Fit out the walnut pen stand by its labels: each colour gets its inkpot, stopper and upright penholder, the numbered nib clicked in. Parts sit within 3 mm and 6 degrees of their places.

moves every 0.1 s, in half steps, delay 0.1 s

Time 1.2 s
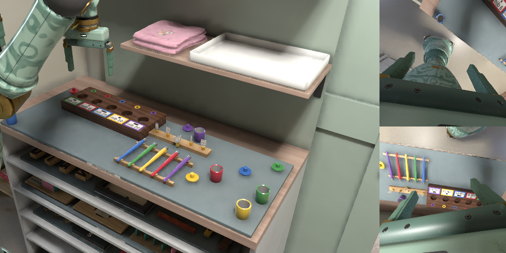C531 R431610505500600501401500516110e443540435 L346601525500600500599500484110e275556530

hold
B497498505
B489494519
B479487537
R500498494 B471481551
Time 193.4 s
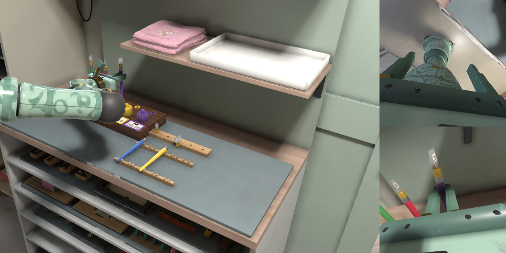C531 R445644579552510585585500448013e451620472 L331601515500600500599500490110e259556515

R554484450
R563494439
R567500437
R567502437
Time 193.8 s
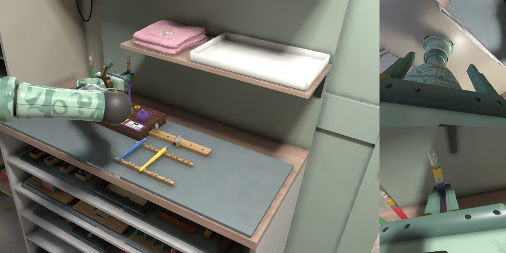C531 R456642568552510585586500448013e458615458 L331601515500600500599500490110e259556515

R565500440
R557500444499500498500
R544500457
R530500470
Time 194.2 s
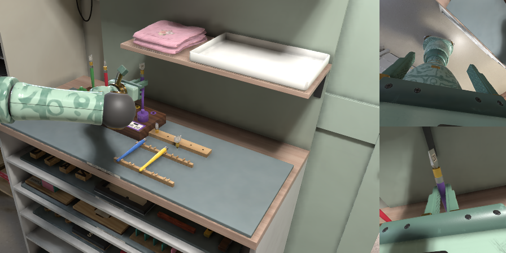C531 R469642555551509585586499448013e461609445 L331601515500600500599501490110e259556515

R516500485
hold
hold
hold
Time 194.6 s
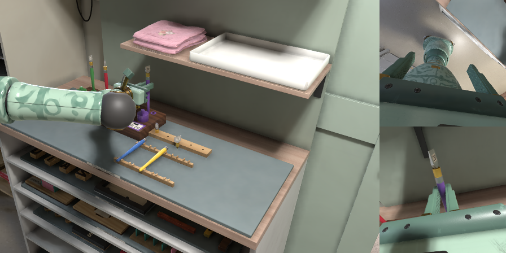C531 R471642553552510585586499448013e461608444 L331601515500600500599501490110e259556515

R507498512
R515500522
R517502529
R515502529
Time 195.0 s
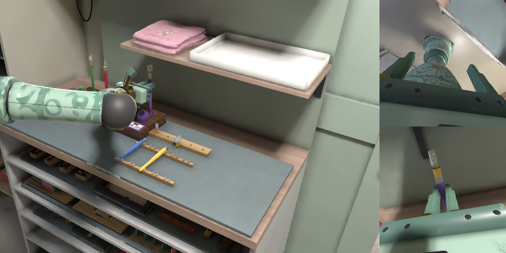C531 R474642557552509585585499448013e461609446 L331601515499600500599501490110e259556515

R510504517
R503506505
R500510498
R499512498
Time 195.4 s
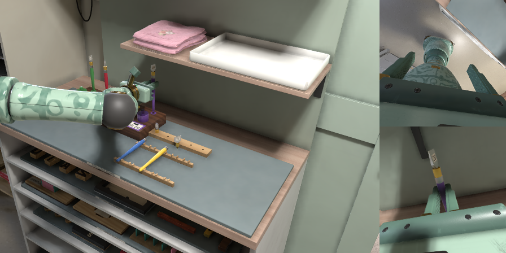C531 R476644560552509585586499448013e460611448 L331601515499600500599501490110e259556515

R498512500
R498512500
hold
hold
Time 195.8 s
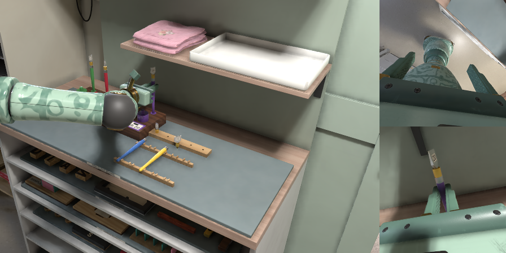C531 R475646560552509585585499448013e460612449 L331601515499600500599501490110e259556515

hold
R500518500
R500536500
R498536500
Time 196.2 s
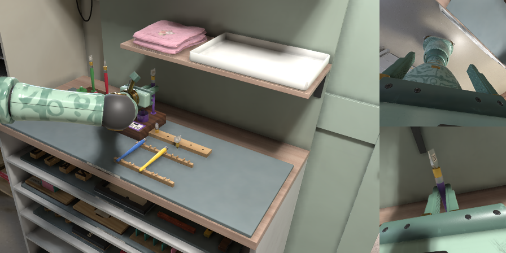C531 R475650560552509585586499448013e460613450 L331601515500600500599501490110e259556515

R498522500
R499510498
hold
hold
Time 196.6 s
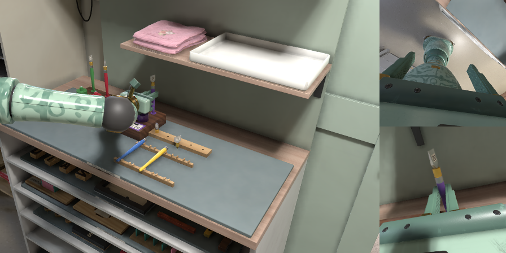C531 R475653560552509585585499448013e459615451 L331601515500600500599501490110e259556515

R500500500
R500500500500500500518
hold
hold
hold
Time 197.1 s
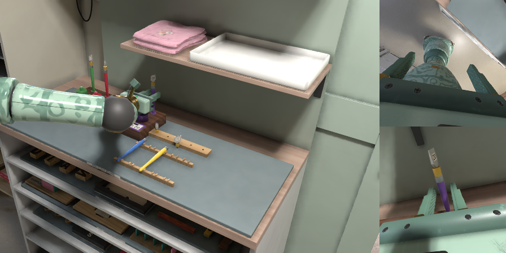C531 R475654560552509585585499448031e459615451 L331601515499600500599501490110e259556515

hold
hold
R499496498
R490490483
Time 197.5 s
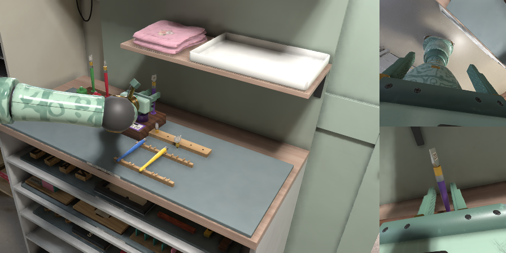C531 R475653560552509585585499448031e459614451 L331601515499600500599501490110e259556515

R482486467500500502500
R469490457495498505500
R458496452485496509500
R449506450476496513500
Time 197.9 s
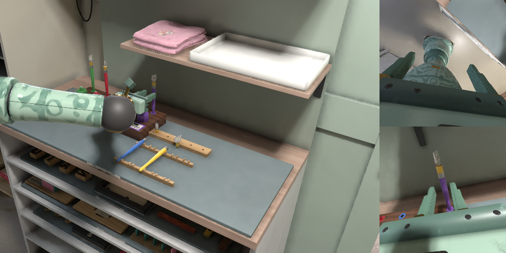C531 R469652551550515585586499449031e461610444 L331601515499600500599501490110e259556515

R445512449471494515500
R442516450467492518500
R442518450467494518500
R442518450467494516500
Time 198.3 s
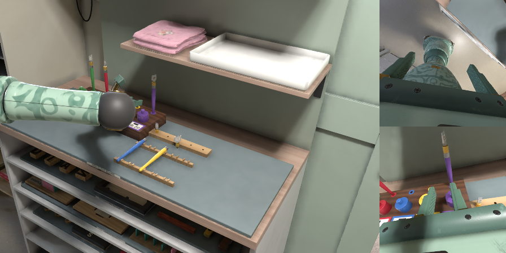C531 R457655541543540581588499453031e462604437 L331601515499600500599501490110e259556515

R442518450467492516500
R442518452465492518500
R442520450465494516500
R442518450465494516500
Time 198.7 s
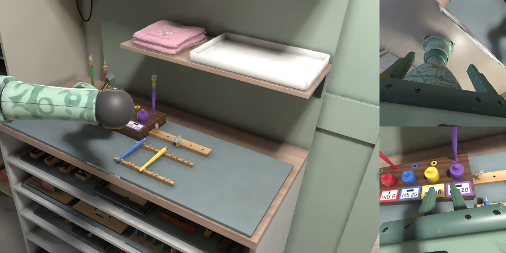C531 R445659531533563570591499458031e462601434 L331601515499600500599501490110e259556515

R445518449465494516500
R459518449465494516500
R478518447463496515500
R504518443463500515500
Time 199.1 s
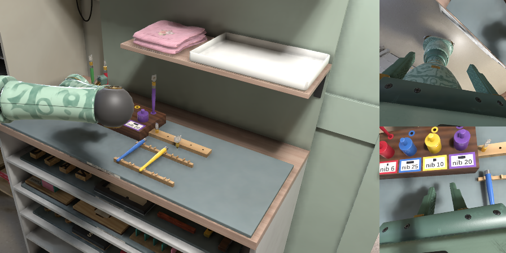C531 R436663520523582553592499461031e461599432 L331601515499600500599501490110e259556515

R529520441466502514500e497488470
R550520440466506514500
R567518440465508516500
R579518439465508516500
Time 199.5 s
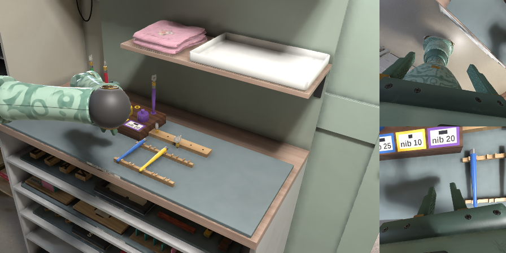C531 R448667506513595527590500457031e461596425 L331601515500600500599500490110e259556515

R587518439467508516500
R591518440467508516500
R591516442469510515500
R581514448472508514500
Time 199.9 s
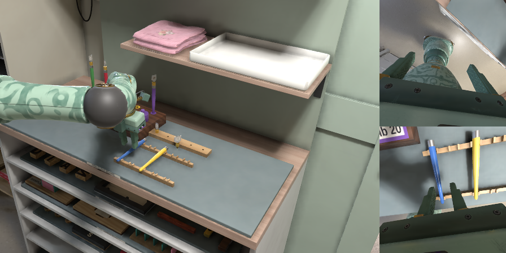C531 R467671493502600505587500452031e460594423 L331601515500600500599500490110e259556515

R567512455476508513500
R547512469483506510500
R530512479488504505500
R515508489
